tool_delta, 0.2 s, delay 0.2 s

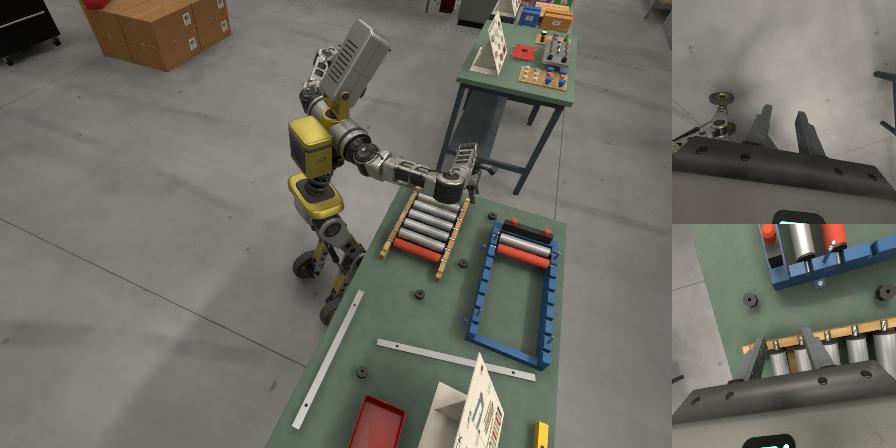R 569 1001 1060, 34 92 -17, -44 0 -90, 50. L 138 998 1937, 1 100 0, 91 -1 42, 34. Base. Camera 1155, 2 74 67, 100 -2 0

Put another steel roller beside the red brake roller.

R409474480500498501500
